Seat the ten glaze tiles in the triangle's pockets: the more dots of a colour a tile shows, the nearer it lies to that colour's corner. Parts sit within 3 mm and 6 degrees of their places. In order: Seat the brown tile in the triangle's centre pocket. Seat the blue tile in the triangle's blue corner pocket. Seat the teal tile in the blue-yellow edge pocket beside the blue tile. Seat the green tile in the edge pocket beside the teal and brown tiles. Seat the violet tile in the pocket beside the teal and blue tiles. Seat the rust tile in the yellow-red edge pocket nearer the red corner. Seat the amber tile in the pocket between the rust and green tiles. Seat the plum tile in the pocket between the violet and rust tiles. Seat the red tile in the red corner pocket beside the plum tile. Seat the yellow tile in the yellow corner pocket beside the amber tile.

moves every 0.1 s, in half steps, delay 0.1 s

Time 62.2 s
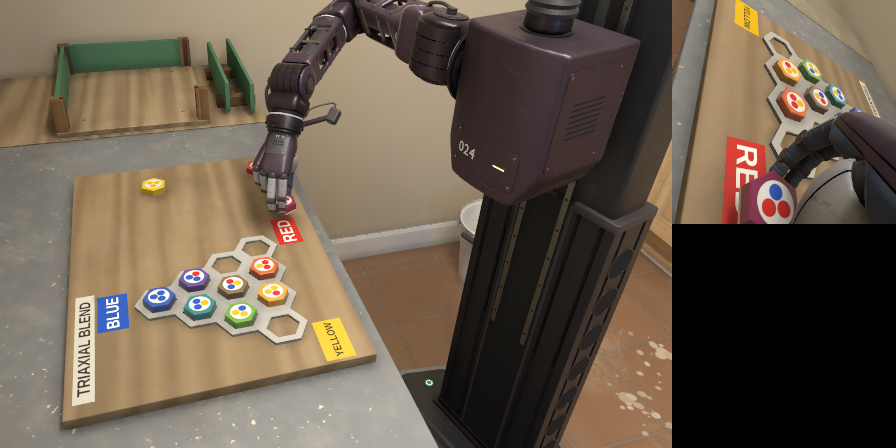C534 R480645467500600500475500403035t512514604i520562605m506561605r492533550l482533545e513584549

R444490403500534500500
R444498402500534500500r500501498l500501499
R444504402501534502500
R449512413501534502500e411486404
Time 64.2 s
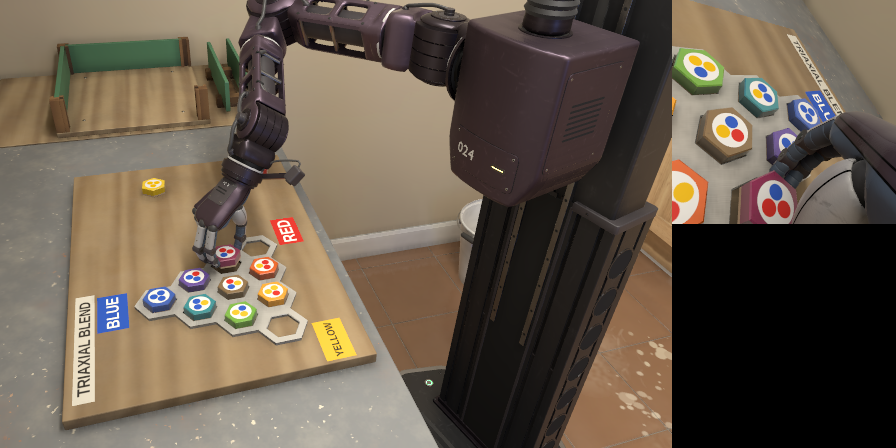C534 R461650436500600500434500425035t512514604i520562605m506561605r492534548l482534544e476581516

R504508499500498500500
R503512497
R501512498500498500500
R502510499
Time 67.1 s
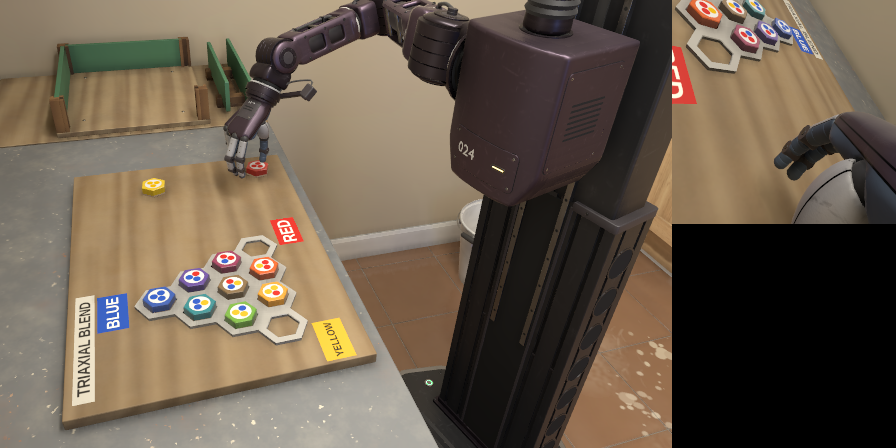C534 R465644498500600500444500417053t512506604i520572606m506572606r492534556l482533550e530587554

R502518551502494499500
R499520527
R498516509
hold
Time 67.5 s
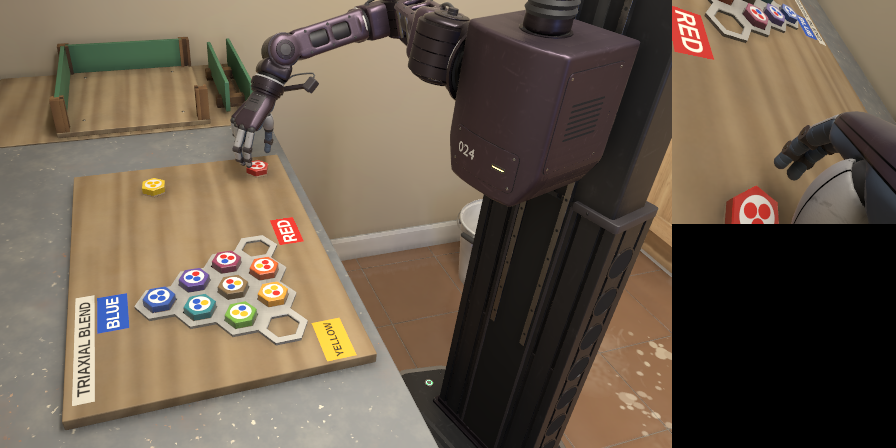C534 R466647510500600500447500415053t512506604i520572606m506572606r492534556l482533550e536588554

R501500498
hold
hold
R499500498
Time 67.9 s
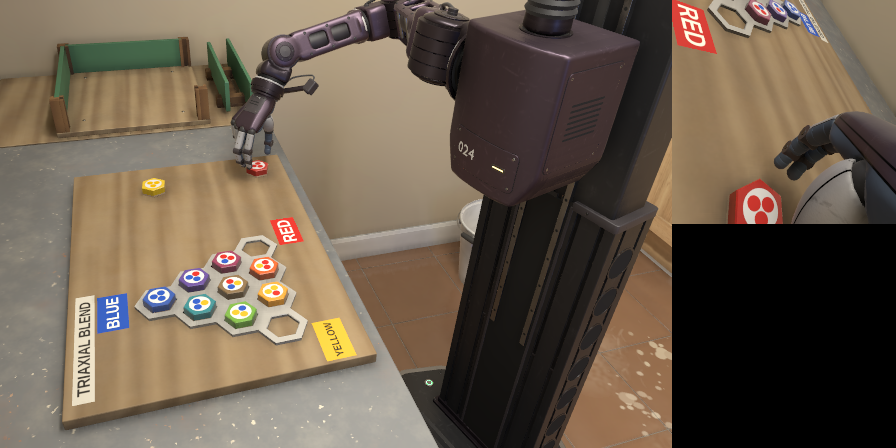C534 R466648511500600500447500415053t512506604i520572606m506572606r492534556l482533550e536588554

hold
R497500497
hold
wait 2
R499512498t500505500i500496500m500495500
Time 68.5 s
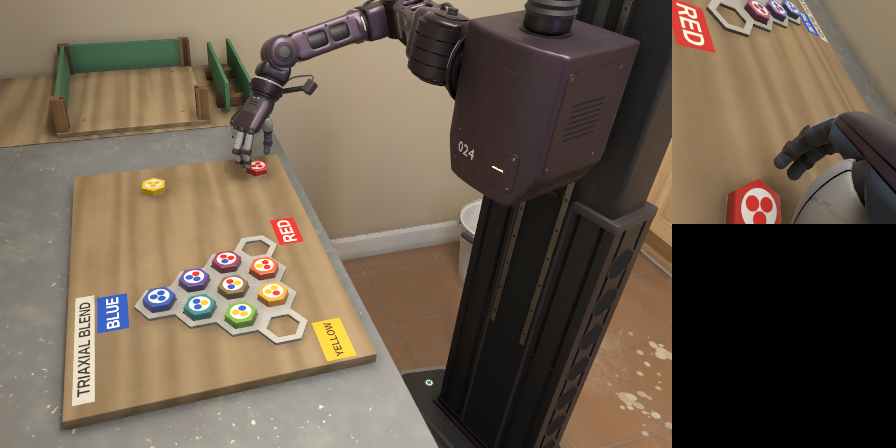C534 R465648510500600500447500415053t512506604i520572606m506572606r492534556l482533550e535588554

R499526496
R499526496t500505500i500496500m500495500
R501518498t500504500i500496500m500494500
R501508498t500504500i500495500m500494500
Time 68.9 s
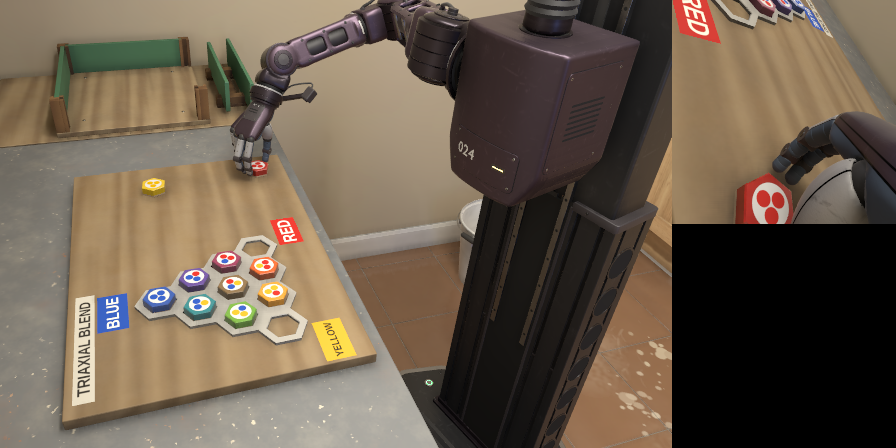C534 R465652510500600500447500415044t512511604i520568606m506567606r492534556l482533550e534589554

Rt500504500i500495500m500494500
R499500498t500501500i500494500m500497500
Rt500499500i500494500m500500499
Rt500501500i500499500m500498499
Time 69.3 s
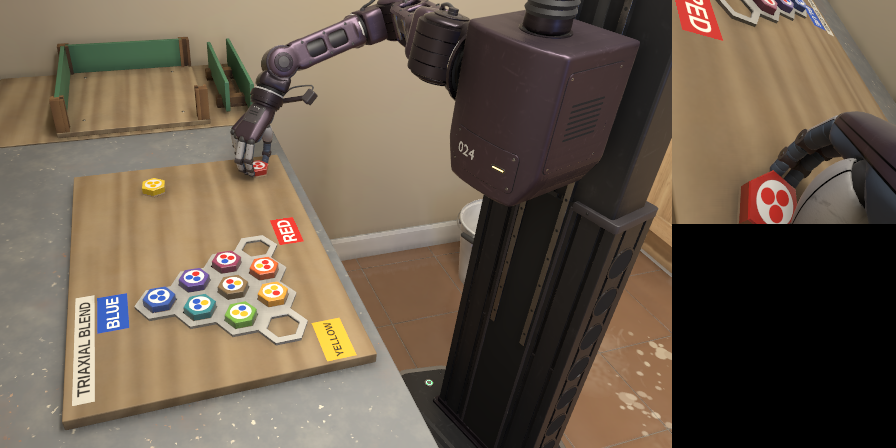C534 R465653510500600500447500415038t513512605i520563606m506563606r492534556l482533550e534589554

Rt501509499i499498499m500495499r500500499
Rt501515498i499495499m500493499r500500497l501500498
Rt501517497i499493498m499492498
R501498498
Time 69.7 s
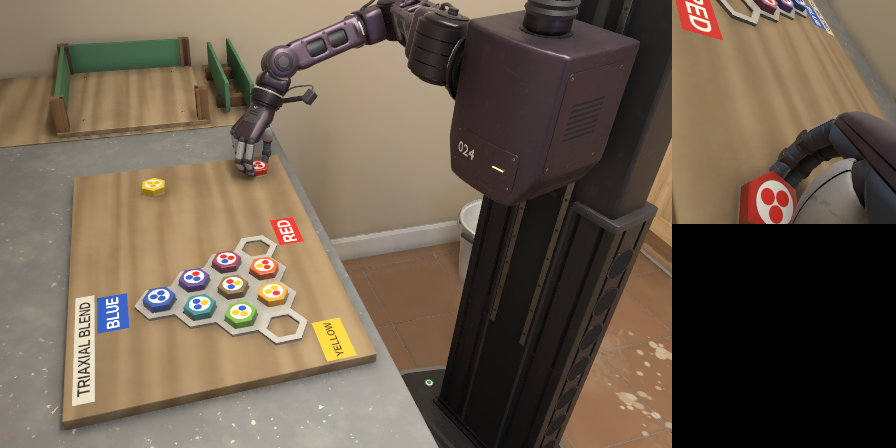C534 R465653510500600500447500415036t513513604i520562605m506562605r492534554l482533549e534589554

R501492496t501516497i500492498m499491497r500500498l501500498
R500476494500494500500r499500498
R501462487500486500500r499500498l500500498e500502500
R505456457500476500500r500500498l500500498
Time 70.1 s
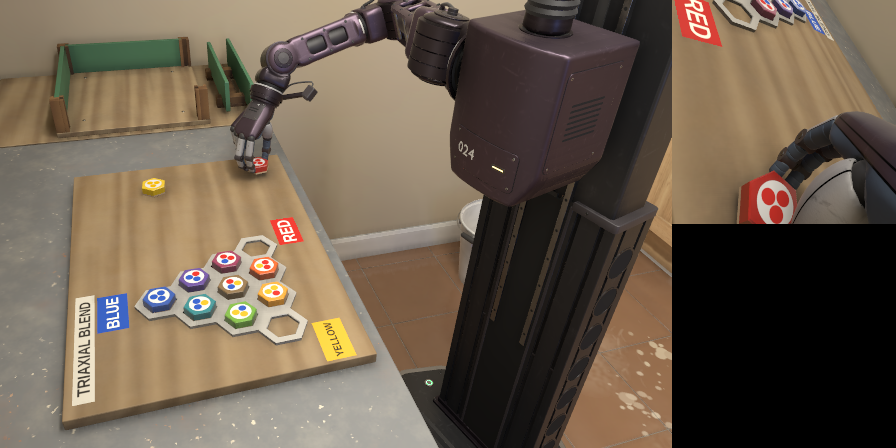C534 R465650510500600500449500414035t513514604i520562605m505561605r492534551l483533546e534588554

R508460423500468500500
R509474400500464500500m500491498r500501498l500501498
R509490392500464500500
R513498389500464500500
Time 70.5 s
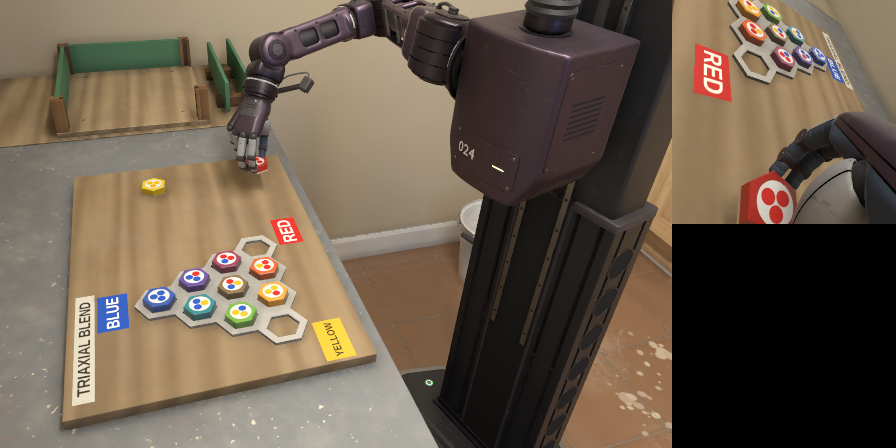C534 R467643495500600500469500405035t513514604i520561605m505561605r492534549l482534544e528587553

R513500389500464500500t500516497r500501498l500501499e413490472
R513498389500464500500e409494463
R512498387498464501500
R513500389498466501500
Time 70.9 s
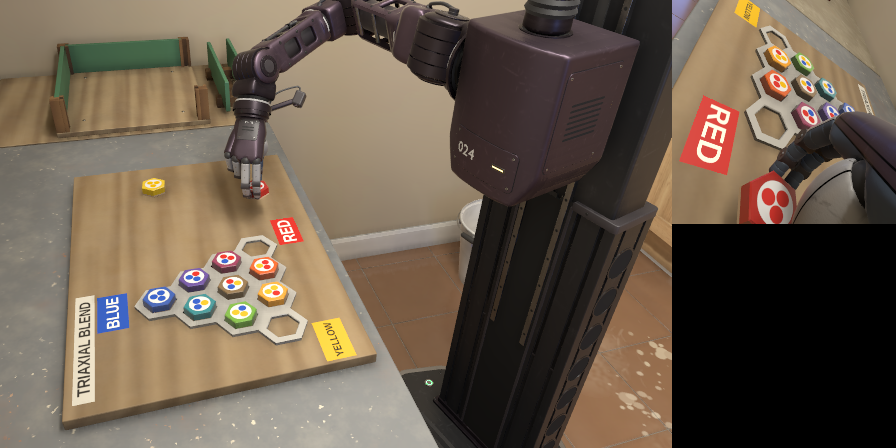C534 R469643473500600501494501400035t512514604i520561605m505561606r492535547l482535543e510585547

R513504390500464500500
R511512404500464500500
R510522418500466500500
R506530448498472501500
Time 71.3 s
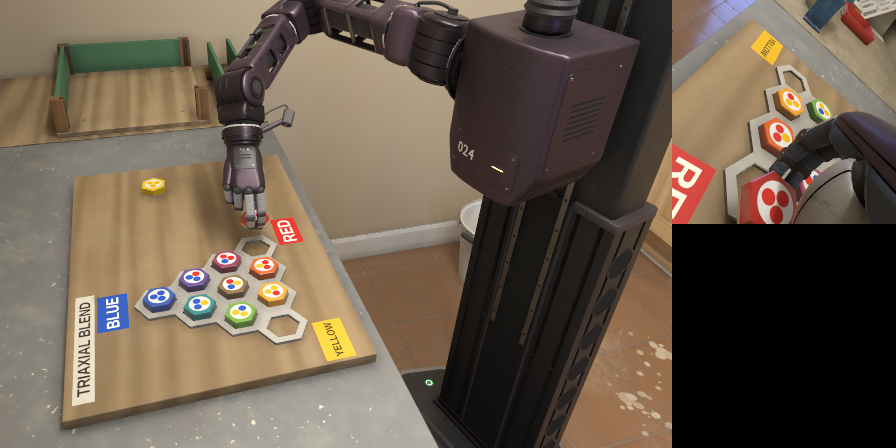C534 R471645452500600501520501402035t512514604i520561605m505561606r492535547l482535543e490581534

R504530476498480501500
R502520493
R501506498500496500500
hold
